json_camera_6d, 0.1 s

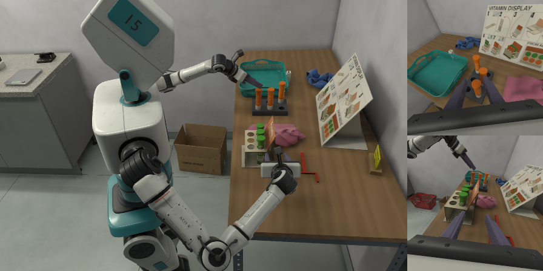R 279 82 1211, 13 -24 96, 99 -2 -13, 60. L 258 -256 1538, 74 24 63, 44 53 -72, 48. Base. Camera 966, -8 -78 -63
{"right": {"position": [0.279, 0.082, 1.211], "rotation": [-0.049, -0.970, -0.239, 0.991, -0.017, -0.134], "gripper": 0.060}, "left": {"position": [0.258, -0.256, 1.538], "rotation": [0.513, -0.810, -0.286, 0.440, 0.534, -0.722], "gripper": 0.048}, "base": [0.000, 0.000, 0.000]}

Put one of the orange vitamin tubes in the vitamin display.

{"right": {"position": [0.279, 0.082, 1.212], "rotation": [-0.049, -0.970, -0.240, 0.991, -0.017, -0.134], "gripper": 0.060}, "left": {"position": [0.265, -0.247, 1.548], "rotation": [0.514, -0.809, -0.286, 0.440, 0.535, -0.721], "gripper": 0.048}, "base": [0.000, 0.000, 0.000]}
